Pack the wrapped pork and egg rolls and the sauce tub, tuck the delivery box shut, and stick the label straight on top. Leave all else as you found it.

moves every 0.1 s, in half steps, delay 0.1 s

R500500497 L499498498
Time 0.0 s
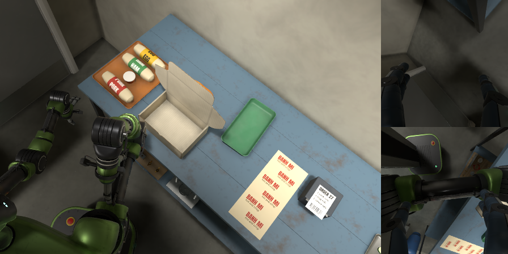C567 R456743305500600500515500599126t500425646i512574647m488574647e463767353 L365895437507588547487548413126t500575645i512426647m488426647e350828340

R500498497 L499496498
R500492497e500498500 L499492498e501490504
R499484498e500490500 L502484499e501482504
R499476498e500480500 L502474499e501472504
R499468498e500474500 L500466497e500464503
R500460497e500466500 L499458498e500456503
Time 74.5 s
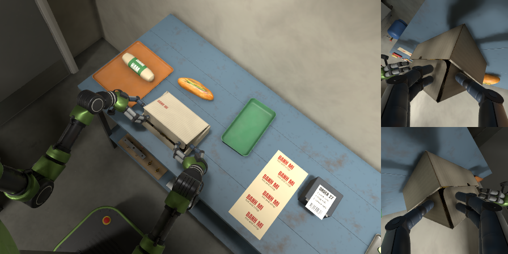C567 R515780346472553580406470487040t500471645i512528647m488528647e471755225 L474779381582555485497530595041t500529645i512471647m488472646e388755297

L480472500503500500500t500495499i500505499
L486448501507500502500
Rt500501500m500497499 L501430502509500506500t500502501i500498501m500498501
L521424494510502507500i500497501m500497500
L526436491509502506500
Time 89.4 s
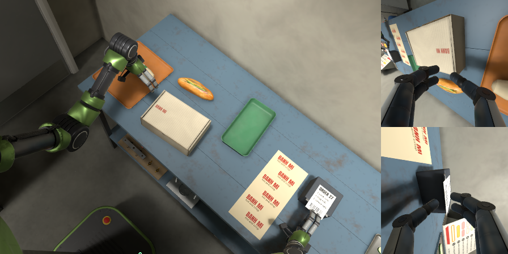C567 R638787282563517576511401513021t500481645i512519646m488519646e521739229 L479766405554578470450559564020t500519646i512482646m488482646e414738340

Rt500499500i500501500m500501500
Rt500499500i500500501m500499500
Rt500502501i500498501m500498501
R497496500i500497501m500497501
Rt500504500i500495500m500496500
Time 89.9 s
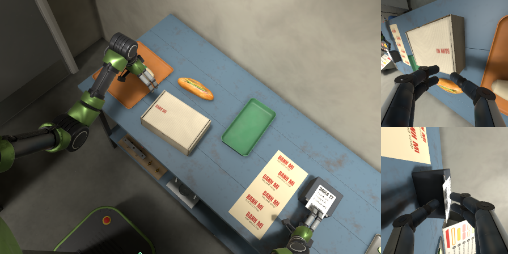C567 R640788286563517576511401513019t500482645i512518647m488518646e525736231 L479766405554578470450559564020t500519646i512482646m488482646e414738340

Rt500505500i500495500m500495500
Rt500505500i500495500m500495500
Rt500504500i500495500m500495500
Rt500505500i500495500m500495500
Rt500505500i500494500m500495500
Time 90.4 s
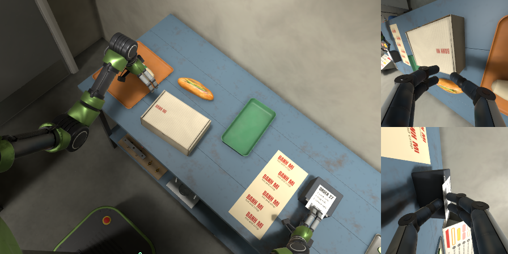C567 R640787286563517576511401513005t500489645i512510647m488511647e525736231 L479766405554578470450559564020t500519646i512482646m488482646e414738340

Rt500505500i500499500m500495500
Rt500501500i500498499m500499500
Rt500502498i500496498m500497498
Rt500505497i500493497m500495497
Rt500507496i500492496m500493496
Ri500492497m500494497
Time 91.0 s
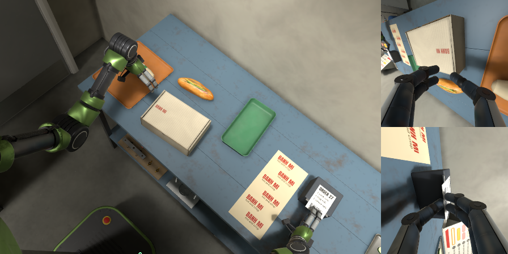C567 R641787286563517576511401513000t500493645i512508647m488508646e525736231 L479766405554578470450559564020t500519646i512482646m488482646e414738340

hold
Rm500494498
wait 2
R489484489
R479468479
R468450464
R458434452
R450418448
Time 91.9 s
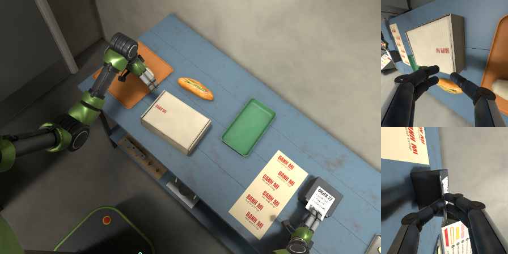C567 R638784283563518576511402514000t500494644i512507646m488507646e521740229 L479766405554578470450559564020t500519646i512482646m488482646e414738340

R444414450
R432424471
R420440501
R408462535500498500500
R399478562
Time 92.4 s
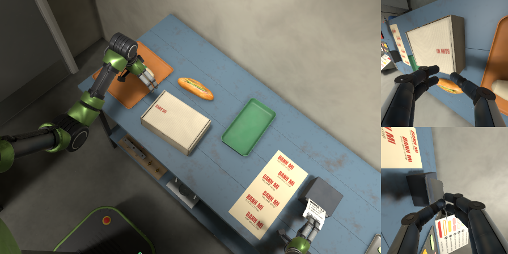C567 R626769275563518575511402514000t500494644i512507646m488507646e507747225 L479766405554578470450559564020t500519646i512482646m488482646e414738340

R393490577502496499500
R390496584
R392496586502496499500
R392496586
R392498586
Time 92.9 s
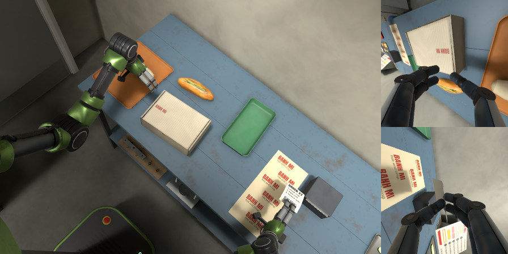C567 R605766290562518576511402514000t500494644i512507646m488507646e490753227 L479766405554578470450559564020t500519646i512482646m488482646e414738340

R390498584502496499500
R390498584
R390498584
R392496586500496500500
R392498586
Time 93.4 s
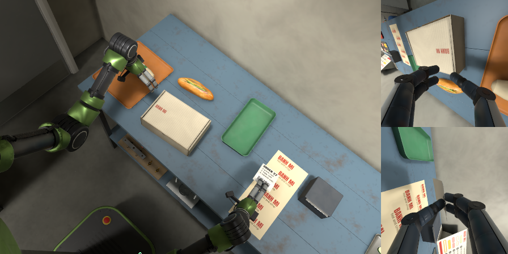C567 R580766310561517577511402514000t500494644i512507646m488507646e474755224 L479766405554578470450559564020t500519646i512482646m488482646e415738340

R390498584
R390498584503496500500
R390498584
R393496584500496500500
R393496584500496500500
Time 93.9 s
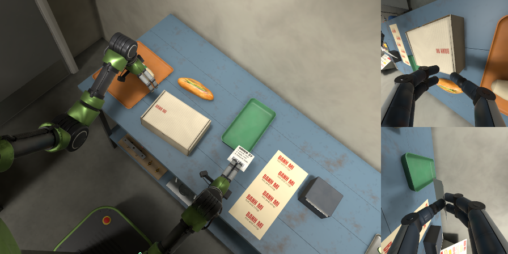C567 R557766328560517578511402514000t500494644i512507646m488507646e470755222 L479766405554578470450559564020t500519646i512482646m488482646e415738340

R392498586
R390498584500496500500
R390498584
R392498583500496500500
R393498584
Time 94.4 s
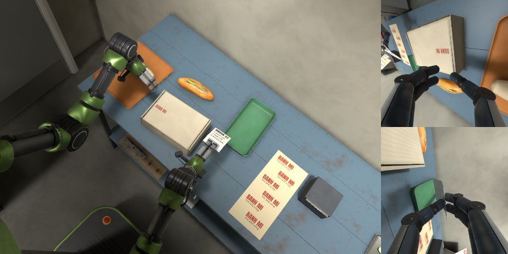C567 R534766346558518579510402514000t500494644i512507646m488507646e471755227 L479766405554578470450559564020t500519646i512482646m488482646e415738340

R392498586500496500500
R390498584
R392498583501496502500
R398500578
R416510564
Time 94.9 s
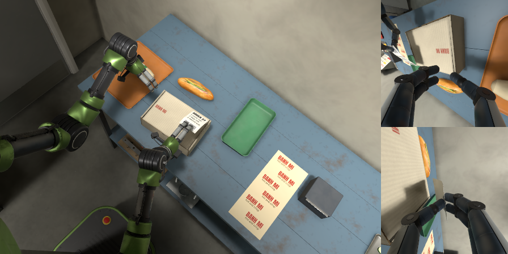C567 R514765362557518580510402514000t500494644i512507646m488507646e471754236 L479766405554578470450559564020t500519646i512482646m488482646e415738340

R437518549500498500500
R461516528
R481510512500498500500
hold
hold
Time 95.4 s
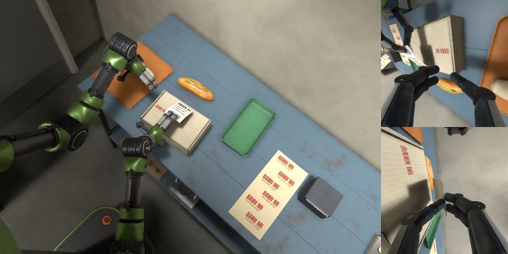C567 R501768372556517581510402514000t500494644i512507646m488507646e470752244 L479766405554578470450559564020t500519646i512482646m488482646e414738340

hold
hold
hold
R501498494
R501496494
hold
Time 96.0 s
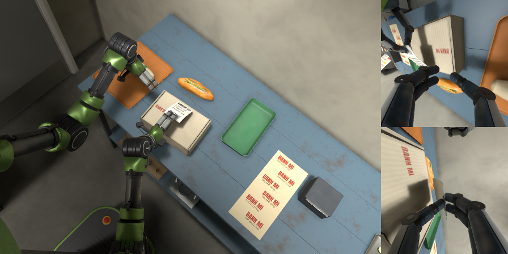C567 R501768372556517581510402514000t500494644i512507646m488507646e470753244 L479766405554578470450559564020t500519646i512482646m488482646e414738340

hold
hold
R498518497497500502500 L533500484503500500500
R496536495490502507500 L567504472503498500500
R495542494483502513500 L591510458
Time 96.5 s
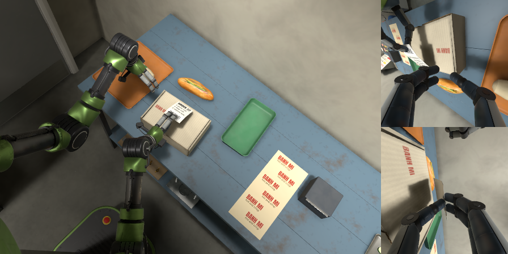C567 R501770372556519581511402515000t500494644i512507646m488507646e470753244 L481766405554579470450559564020t500519646i512482646m488482646e415738340

R497536492476502518500 L601516451503498500500
R496526491471502522500 L601520445
R494520489467500523500t500505498m500494497 L599524445
R493514490470500520500 L590526446
R494510492475500517500 L581530451
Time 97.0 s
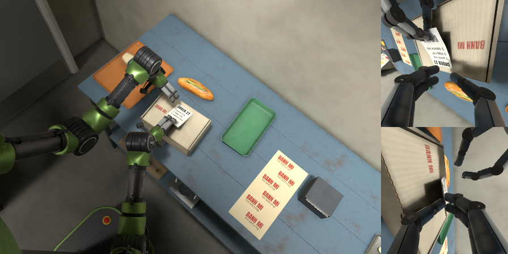C567 R500777371553540575523409533000t500494644i512507646m488507646e470751248 L502770395554579472449557564020t500519646i512482646m488482646e424737337

R496504495486500511500 L567532456
R499502496 L552532463
L533532474
Rt500504498i500495498m500496498 L519530483
Rt500501499i500498499m500499499 L507526492
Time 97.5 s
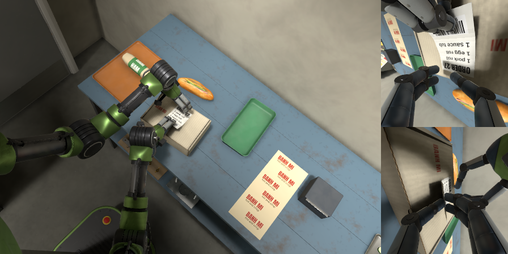C567 R500779370550550571529413541000t500493644i512507646m488507646e471750252 L514777387554579472449557564020t500519646i512482646m488482646e429735334

R500498500498500501500t500499500i500501500m500501500 L501522494
R501498502t500498500i500502500m500502500 L500514497
R501498502498500501500t500497500i500504500m500504500 L499510496
R504500502497500502500t500495500i500505500m500505500 Lt500503501
R504500502t500486501i500513500m500512501 L499506496
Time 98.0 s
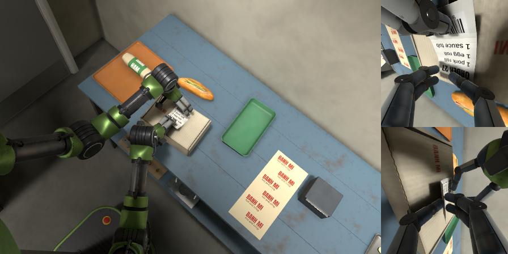C567 R500778370550551570530414541002t500491644i512509646m488509646e471750253 L515781387555579472449557564017t500516644i512482646m488482646e430735333

R505498504497500502500t500482501i500513500m500512501 L499506496t500505501
R504498502t500483500 L499508496t500506502
R505498504497500502500t500487500m500505500 Lt500507502
R507500502 Lt500508503
R506500501497500502500
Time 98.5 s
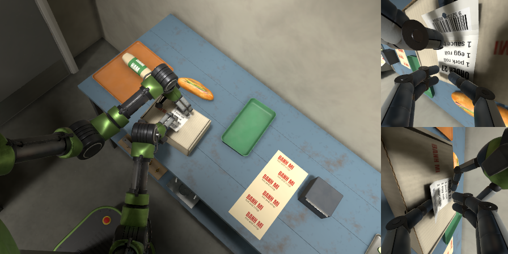C567 R501778371549553569531415543034t500472644i512522646m488522647e472749255 L515781387555579473449557564016t500515644i512482646m488482646e430735333

R503502498t500498501 L499508496t500509503
R501502494 Lt500510503
R497500490t500500502
R495500486t500500502 Lt500511504
R492498483t500501501 Lt500512504
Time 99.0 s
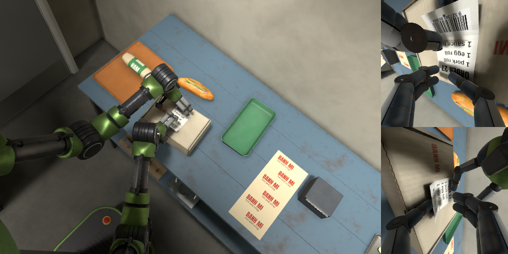C567 R501778371548554569532416544034t500472646i512523647m488523646e472749256 L515781387555579472449557564016t500515644i512482646m488482646e430735333

R491498482t500501500 Lt500513504
R489496479t500501500 Lt500514504
R486496478t500502499 Lt500515504
R487496480 Lt500516504
R489496486t500503499 Lt500517504
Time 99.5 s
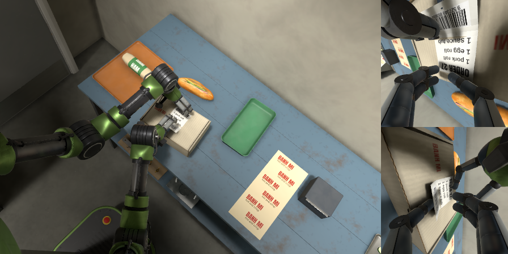C567 R499778368549554569531416544033t500473647i512523647m488523646e471750253 L515781387554579472449557564016t500515644i512482646m488482646e430735333

Rt500503499 Lt500518504
Rt500504498 Lt500518505
Lt500519505
Rt500504498 Lt500520505
R494496495
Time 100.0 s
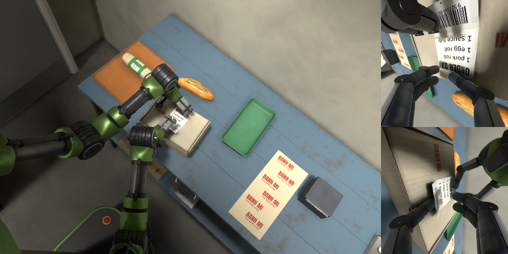C567 R499778367549554569531416544031t500474646i512523647m488523646e471750252 L515780387555579472449558564017t500516645i512482646m488482646e430735333

R494496495 Lt500521504
R492496493
R491498492t500503498 Lt500521504
R491498492 Lt500522504
R491498489
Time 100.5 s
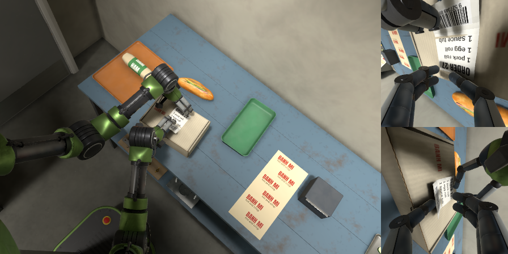C567 R498778367549554569531416544031t500475645i512523647m488523646e471750252 L515780387555579472449558564018t500517645i512482646m488482646e430735333

R491496489t500503499 Lt500523504
R491496489
Lt500524504
Rt500499501
R498502501 Lt500523504
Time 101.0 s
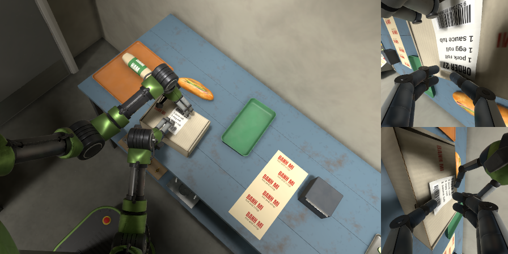C567 R497778365548554569532416544028t500478644i512523647m488523646e471750250 L515780387555579472450558564020t500519645i512482646m488482646e430735333

hold
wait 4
R500500503
hold
hold
R498500501
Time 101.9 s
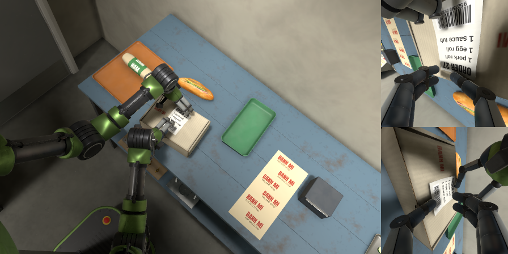C567 R497778366548554569532416544030t500476646i512523647m488523646e471750251 L515780387555579472450558564020t500519645i512482646m488482646e430735333

hold
hold
R496496495 L496508501
R496492491500498500500 L496500501t500523503
R495488486 L496492501
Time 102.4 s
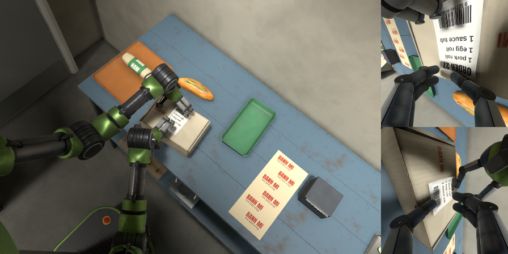C567 R497778366548554569532416544030t500476646i512523647m488523646e471750251 L515780387555579472450558564020t500519646i512482646m488482646e430735333

R493486485 L494486499t500521503
R497484482500498500500 L493484498
R501482479 L494486495t500512502
R509480473 L493490490500498500500t500506501
R514480469 L490494487500496500500t500499500
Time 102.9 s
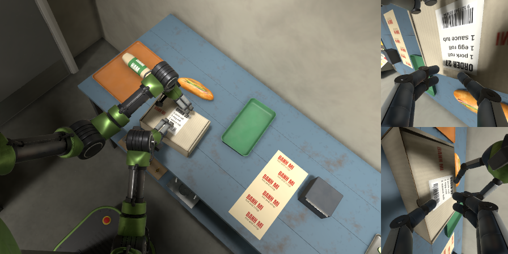C567 R496775363547554569531416545030t500476646i512523647m488523646e471751248 L515777387555579472449558564036t500535649i512482646m488482646e430735333

R512484476 L493504488t500495499
R506490485 L496514491t500491498
L499522496t500489498
L498526497t500489498
L491522489t500491498
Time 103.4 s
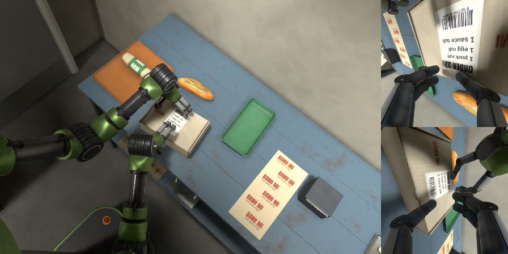C567 R498772359547554570531416545030t500476646i512523647m488523646e471752245 L514778385555579473448557563028t500527647i512482646m488482646e429737332

L486514478t500494499
L482508471
R504496495t500496500i500504500m500504500 L480502467
R517488482t500492500i500508500m500508500 L479502466t500502501
R534478469i500507500 L476502463t500504501
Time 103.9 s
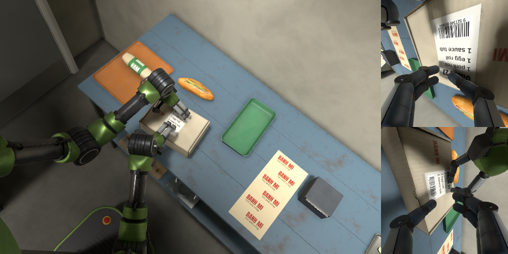C567 R499772359547554569531416545031t500476646i512524647m488523646e471752245 L512781382555579473448557563016t500515644i512482646m488482646e426739329

R553470457 L475502461t500504501
R566468452 L473502458t500505501
R581470448 L472502456t500505501
R591474448 L470502455t500506501
R598474447499500498500 L469502453t500506502
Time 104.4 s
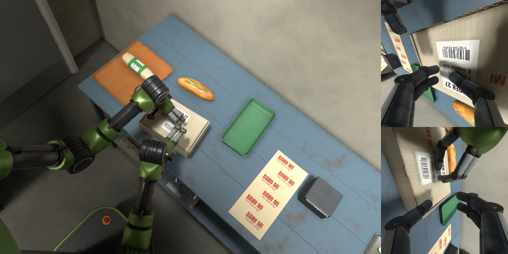C567 R511767350547554570531416545045t500468646i512530647m488530646e474753240 L506781373555579474448557563018t500517645i512482646m488482646e419745322

R599476449 L469502453
R589478455 L472502456t500505502
R570484464 L476498465t500505502
R543488477 L483484478t500505502
R521494489 L484466492t500510501i500495500m500495500
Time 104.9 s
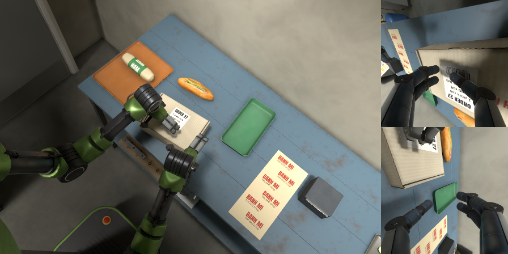C567 R529763341547555570531416545045t500468646i512530647m488530646e477753238 L501780366555579474448557564019t500518645i512482646m488482646e414748317

L464456512500496497500t500519500i500487500m500487500
L437454533502492493500t500513499i500486500m500486500
L409460549504488489500t500506499
L395464560507486487500
L386466565507484487500
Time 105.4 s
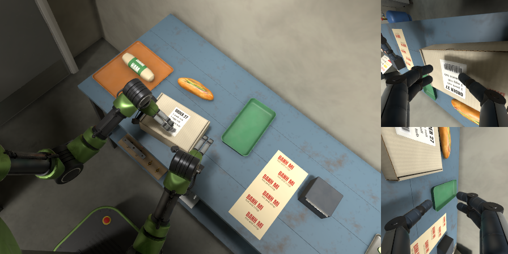C567 R532762340547555569531416545045t500468646i512530647m488530646e477753238 L492773369558578477448558562049t500535646i512469647m488469646e410750316

R499498498 L384468566507484487500
L384468566507484487500
L390472564507486490500
L421478545506490491500
L457488523
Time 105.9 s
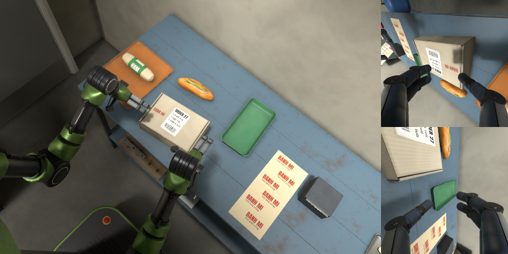C567 R532762340547555569531416545045t500468646i512530647m488530646e477753238 L469766383568572487447560559050t500535646i512467646m488467646e399752314

L486494505502498499500
L497498500
hold
hold
hold
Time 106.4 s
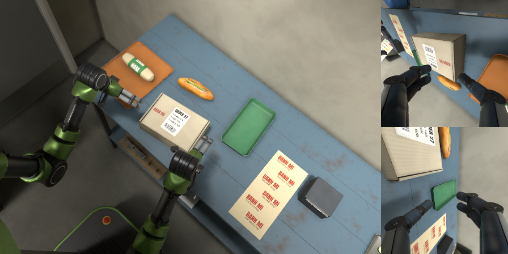C567 R532762340547555569531416545045t500468646i512530647m488530646e477753238 L464765387569571490446560559050t500535646i512467646m488467646e397753314

hold
R499498496
R499498496
R499498496
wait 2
L530504487498504504500t500492500i500508500m500508500
L562510475496508508500t500488500i500512500m500512500
L587514466494510509500t500488500i500512500m500512500
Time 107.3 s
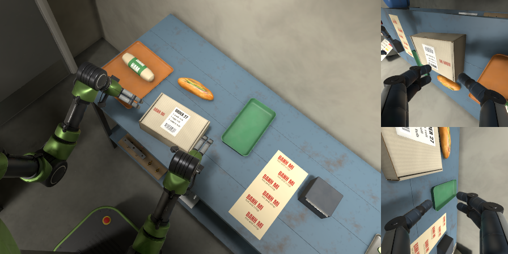C567 R532762340547555569530416545045t500468646i512530647m488530646e477753238 L466765386568572489446560559043t500531646i512471647m488471646e399752315

L595516463494512509500t500497500i500502500m500502500
L596516461493512510500t500491497i500507498m500507498
L596516461494514512500t500498500i500501500m500501500
L595514463494512512500t500491497i500507498m500507498
L592516462494512509500t500500501i500501501m500501501
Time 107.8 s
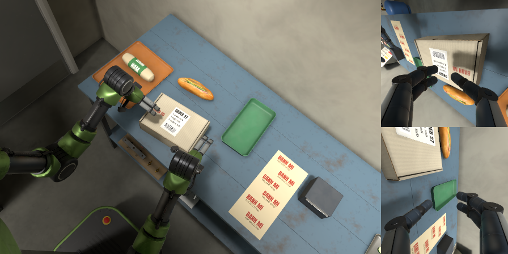C567 R532762340547555569531416545045t500468646i512530647m488530646e477753238 L484769379562576481447559561022t500519644i512480646m488481646e407750318

L586524464496510508500t500496499i500503499m500503499
L574532466496508505500t500491497i500508498m500507498
L560540469t500500501i500501500m500501500
L543544474t500497500i500503500m500503500
L525544483500500500500t500507503i500495502m500496502
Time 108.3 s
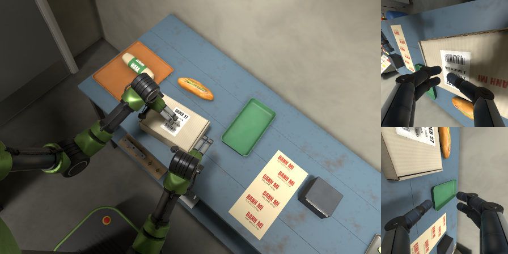C567 R532762340547555569531416545045t500468646i512530647m488530646e477753238 L501775372556579474447558562009t500512643i512486645m488486644e417746321

L510538490
L497526487
L488512481
L482508473
L481506469t500505501
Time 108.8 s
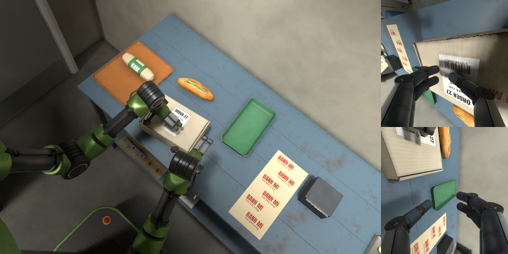C567 R532762340547555569531416545045t500468646i512530647m488530646e477753238 L504781369556579474448558563016t500515644i512482646m488483646e417747319

L481506469t500506502
L480506470t500507502
L483504475t500508503
L485502481t500509503
L490482487t500510503
